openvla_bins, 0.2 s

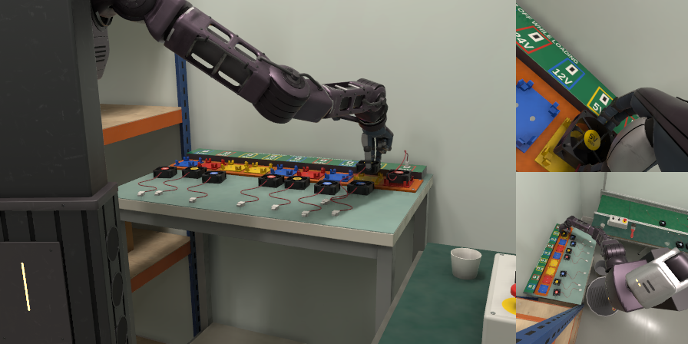R 276 -22 1349, 3 97 26, 43 -24 87, 45, tips 12 10 104, 20 67 105, 5 67 105, -9 35 47, -18 35 43. Base. Camera 379, -3 -97 -25

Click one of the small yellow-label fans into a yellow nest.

128 130 129 128 128 128 94 128 128 128 128 128 128 128 128 128 128 128 128 128 128 128 128 128 128
